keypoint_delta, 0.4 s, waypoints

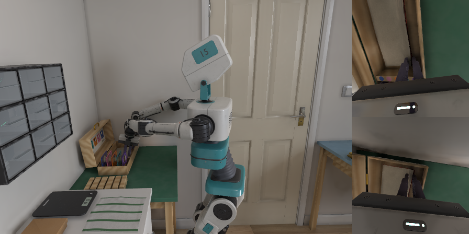R -360 674 1624, -21 97 10, 98 21 2, 14. L -359 675 1423, -23 97 7, 97 23 1, 14. Base. Camera 700, -1 27 96, 100 3 0

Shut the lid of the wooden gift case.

R498393467496495526496496526 L518398459530495537528503537 B500500500
